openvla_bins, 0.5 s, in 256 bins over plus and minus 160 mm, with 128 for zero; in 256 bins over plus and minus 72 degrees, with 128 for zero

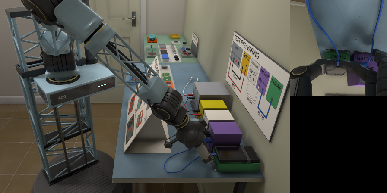R 234 212 909, 59 67 45, -9 -49 87, 5, tips 0 -16 159, 30 94 176, 0 12 161, -30 95 176. Base. Camera 683, 1 -87 -49

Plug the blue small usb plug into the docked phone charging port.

128 129 128 128 128 128 0 128 128 128 128 128 128 128 128 128 128 128 128 128 128 128
